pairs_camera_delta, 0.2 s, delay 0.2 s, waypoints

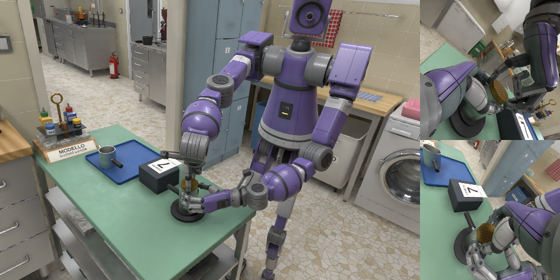R -68 141 911, -8 89 46, 4 -45 89, 51, tips 15 12 124, 24 78 126, 6 78 126, -10 43 56. L -65 170 915, -80 -21 56, 59 -40 70, 53, tips 15 -10 124, 21 -76 125, 4 -80 125, -12 -81 122. Base. Camera 1486, 8 -89 -45

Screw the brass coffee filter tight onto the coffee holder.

R: position x=+0 y=+1 z=-2 rotation rx=+0.7 ry=-10.5 rz=-5.0 grip=+6 thumb thumb_x=+0 thumb_y=-3 thumb_z=+0 index index_x=+0 index_y=+4 index_z=+0 middle middle_x=+0 middle_y=+3 middle_z=+0 ring ring_x=+0 ring_y=+0 ring_z=+0 | L: position x=+0 y=+0 z=+1 rotation rx=-0.3 ry=+0.0 rz=-0.1 grip=-15 thumb thumb_x=+2 thumb_y=-37 thumb_z=-9 index index_x=-1 index_y=+22 index_z=-6 middle middle_x=+0 middle_y=+12 middle_z=-3 ring ring_x=+0 ring_y=+4 ring_z=-1 | base forward=+0 left=+0 turn_left=+0.0
